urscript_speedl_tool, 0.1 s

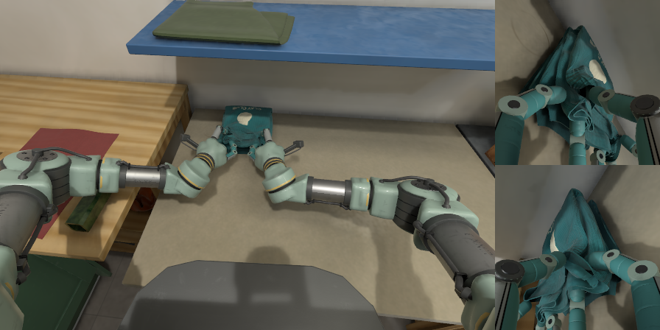R 50 520 555, -14 28 95, -1 96 -29, 30, tips 0 -23 147, 19 11 146, -20 11 147. L -74 518 565, 28 28 92, 2 -96 29, 29, tips 0 23 147, 20 -11 147, -19 -11 147. Base. Head 3 49. Camera 592, 0 75 66, 100 0 0

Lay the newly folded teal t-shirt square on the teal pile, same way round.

speedl(in_tool([-0.008, 0.014, -0.046, 0.00, 0.00, 0.00]), a=5) # right
rq_move(202) # right
set_thumb([0.000, 0.000, 0.000]) # right
set_index([0.000, 0.000, 0.000]) # right
set_middle([0.000, 0.000, 0.000]) # right
speedl(in_tool([-0.002, -0.010, -0.039, 0.08, -0.01, -0.02]), a=5) # left
rq_move(202) # left
set_thumb([0.000, 0.000, 0.000]) # left
set_index([0.000, 0.000, 0.000]) # left
set_middle([0.000, 0.000, 0.000]) # left
set_base([0.000, 0.000, 0.00])
set_head([0.00, 0.00])
